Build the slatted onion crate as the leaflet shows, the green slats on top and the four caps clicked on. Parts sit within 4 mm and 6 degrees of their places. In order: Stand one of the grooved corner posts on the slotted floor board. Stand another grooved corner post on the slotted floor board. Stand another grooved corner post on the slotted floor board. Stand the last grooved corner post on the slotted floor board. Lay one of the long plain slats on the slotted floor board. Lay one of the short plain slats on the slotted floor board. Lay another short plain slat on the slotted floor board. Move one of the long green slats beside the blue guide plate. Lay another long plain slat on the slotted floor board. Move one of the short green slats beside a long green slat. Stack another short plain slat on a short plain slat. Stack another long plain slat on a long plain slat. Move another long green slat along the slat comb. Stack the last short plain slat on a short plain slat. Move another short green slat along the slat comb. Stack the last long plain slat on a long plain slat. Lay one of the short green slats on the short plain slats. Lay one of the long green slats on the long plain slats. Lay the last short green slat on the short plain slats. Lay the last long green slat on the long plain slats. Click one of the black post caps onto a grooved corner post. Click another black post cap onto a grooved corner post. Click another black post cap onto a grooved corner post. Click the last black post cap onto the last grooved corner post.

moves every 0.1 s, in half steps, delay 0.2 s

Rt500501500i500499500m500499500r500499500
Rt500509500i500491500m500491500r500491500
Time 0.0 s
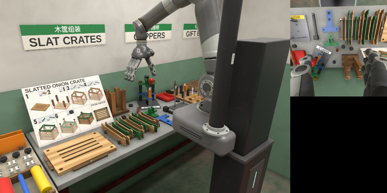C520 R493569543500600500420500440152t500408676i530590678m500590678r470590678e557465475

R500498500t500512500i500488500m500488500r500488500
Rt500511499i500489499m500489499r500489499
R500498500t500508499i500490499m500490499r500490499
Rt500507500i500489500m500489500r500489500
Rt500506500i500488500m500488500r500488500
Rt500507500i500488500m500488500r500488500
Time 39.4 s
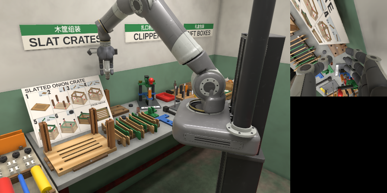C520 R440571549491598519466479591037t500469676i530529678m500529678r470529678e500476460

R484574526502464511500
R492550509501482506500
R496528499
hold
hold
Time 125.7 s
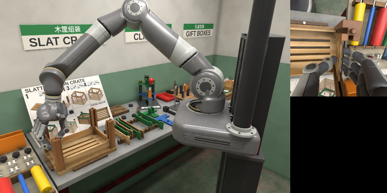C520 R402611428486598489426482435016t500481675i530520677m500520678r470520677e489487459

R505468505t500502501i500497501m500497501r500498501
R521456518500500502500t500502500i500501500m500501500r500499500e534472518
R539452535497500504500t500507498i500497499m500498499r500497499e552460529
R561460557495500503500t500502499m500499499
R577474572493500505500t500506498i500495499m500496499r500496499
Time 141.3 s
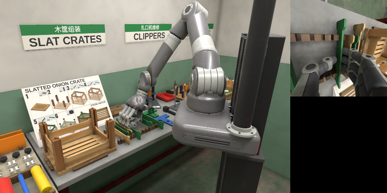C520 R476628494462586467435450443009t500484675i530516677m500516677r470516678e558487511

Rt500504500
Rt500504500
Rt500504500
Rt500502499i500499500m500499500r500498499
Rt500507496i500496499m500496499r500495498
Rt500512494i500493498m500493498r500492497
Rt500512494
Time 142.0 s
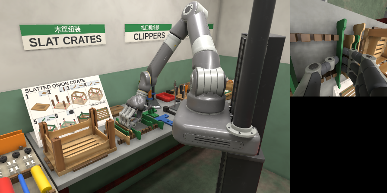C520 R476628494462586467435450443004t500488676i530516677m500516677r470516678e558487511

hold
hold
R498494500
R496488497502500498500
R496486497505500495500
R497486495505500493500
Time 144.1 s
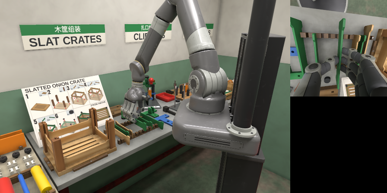C520 R484619501488599490426484435002t500490675i530515677m500514677r470514677e538467483

hold
hold
hold
R498506500502498500500
R498512498502498502500
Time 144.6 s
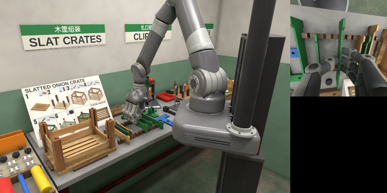C520 R484621501488599490426484435002t500490675i530515677m500514677r470514677e537468485

R498510498
R500506500
R500504502
R500504500
R500506500
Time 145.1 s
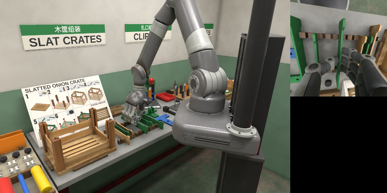C520 R484623501487599490426484434002t500490675i530515677m500514677r470514677e536469486

R500508500
R500514500
R500520500
R500514500
hold
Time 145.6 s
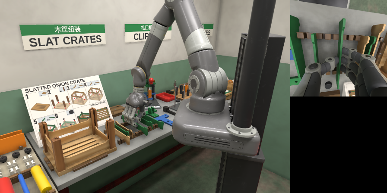C520 R484627501487599490426484434002t500490675i530515677m500514677r470514677e534471488

hold
hold
Rt500508496r500497499
Rt500503499i500498500m500499500r500499500
Rt500499500i500501500m500501500r500501500
Rt500498500i500502500m500502500r500502500
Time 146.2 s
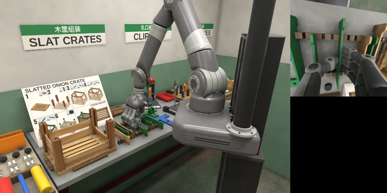C520 R484627501487599490426484434002t500489675i530515677m500515677r470514677e534471489

Rt500497500i500504500m500504500r500503500
Rt500496500i500505500m500505500r500504500
Rt500492500r500505500
Rt500492500i500501500m500501500r500502500
Rt500494501i500500501m500500501r500501501
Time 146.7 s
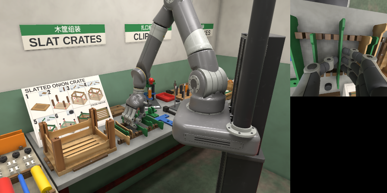C520 R484627501487599490426484434012t500484675i530520677m500520677r470519677e534471489

hold
hold
Rt500499500
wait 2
R500484500
R496464497498500502500t500503500i500497500m500497500r500497500
R482446485492500509500t500504499i500498499m500498499r500498499
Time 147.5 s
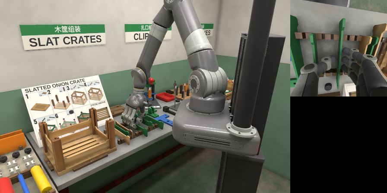C520 R484627501487599490426484434018t500478676i530520678m500520678r470520678e535471488

R468440472485500518500t500503500i500497500m500497500r500497500
R458456463480500521500t500504499i500497499m500497499r500497499
R452476460478500523500t500500501i500499500m500499500r500499500
R461498469483500517500t500504498i500498499m500498499r500498499
R477516482488500512500t500499500i500500501m500500501r500500501e509528542
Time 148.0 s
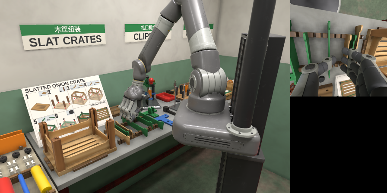C520 R476614494475595480429468437011t500482675i530516678m500516678r470517678e547469489

R489528490e498528538
R496532497t500498501
R500520500
hold
R502500498
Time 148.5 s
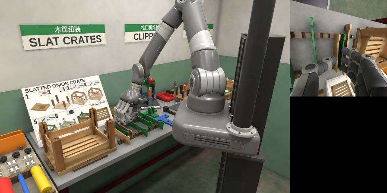C520 R471619490468591472432458440011t500482675i530516679m500516679r470517679e547475497

hold
R500502500
R500512500
R500522500
R500524500498502500500
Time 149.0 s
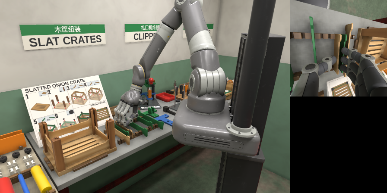C520 R471620490468591473432458440012t500481676i530516679m500516679r470517679e547475498

R500522500
R500520500
R500518500
R500510500
Ri500501499
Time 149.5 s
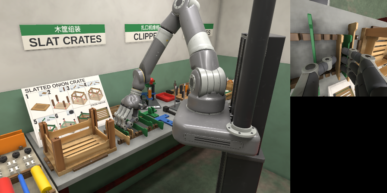C520 R471626490468591472432458441011t500481676i530516679m500516679r470516678e545480503

R498504498t500504501i500499500m500499500r500499500
hold
Rt500505500i500500501
Rt500506500i500501500
Rt500506500i500501500
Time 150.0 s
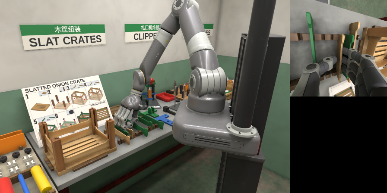C520 R471627490468591472432458441007t500485676i530515678m500515678r470516678e545480503

Rt500503498i500498499m500498499r500498499
Rt500507496i500494498m500494498r500495498
Rt500511494i500491497m500492497r500492497
Rt500512494m500492497r500492497
Rt500512494
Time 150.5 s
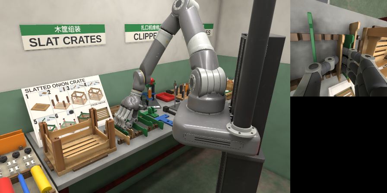C520 R471627490468590472432457441002t500489675i530514678m500514678r470515678e545480503

hold
hold
hold
hold
R500496498
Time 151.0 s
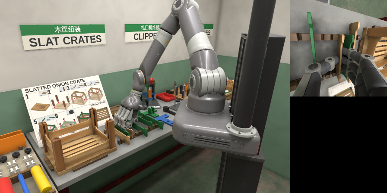C520 R471627490468591472432457441001t500489675i530514678m500514678r470514678e545480503

R498490498502500498500
R496486497505500497500
R497486495505498493500
R498488498508498491500
R498488498510500489500
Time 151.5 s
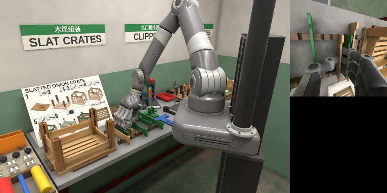C520 R471625490470592474431460440002t500489675i530513678m500514678r470514677e542476498

R497486495511500486500
R496486497512500486500
R496486499514500486500
R498482498512500486500
R496466497510500489500
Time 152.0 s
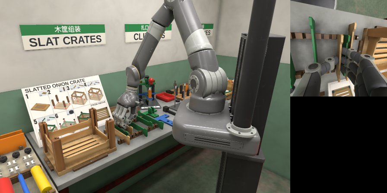C520 R471622489481597484427475436001t500489675i530513677m500513677r470513677e532469484

R493448495505500493500
R481430483503500496500
R465418466
R455410456500500498500
R451406455
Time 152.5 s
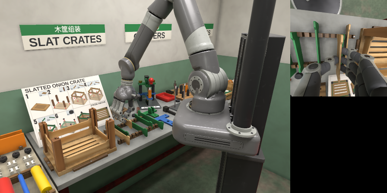C520 R467608486487599490426484435001t500489675i530513677m500513677r470513677e534461468

R453408456
R454418458
R454442458
R454470460
R463494467
